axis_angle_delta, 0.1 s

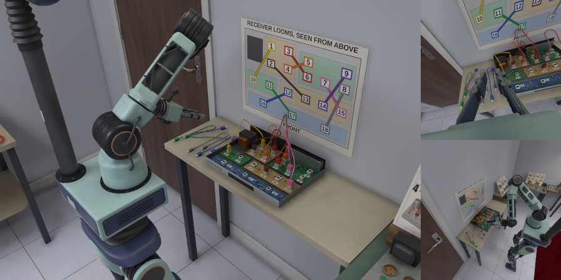R 458 197 225, 85 0 -52, 0 -100 0, 25. Base. Camera -359 -891 991, 53 65 -55, 75 -66 -6

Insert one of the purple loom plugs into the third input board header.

position: 0.0 0.0 0.0; gripper: 2.4
base: -0.6 2.6 0.0
